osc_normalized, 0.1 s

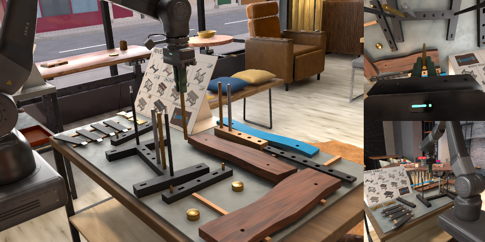R 555 -140 241, 1 0 -100, 12 99 0, 11. Base. Camera -71 -1003 532, 55 76 -35, 79 -60 -8

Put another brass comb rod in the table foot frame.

[-0.144, 0.028, -0.014, 0.009, 0.002, -0.023, 0.99, 0.000, 0.000, 0.000]
